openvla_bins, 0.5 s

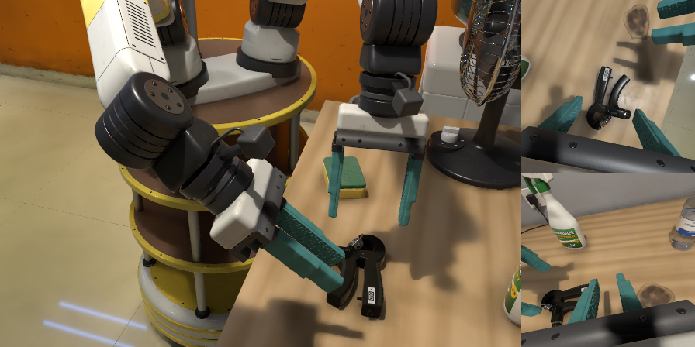R 79 107 555, 75 61 26, -18 57 -80, 30. L 150 52 678, -5 93 36, -99 -11 13, 85. Camera 551, 1 -81 -58

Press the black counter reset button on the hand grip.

done
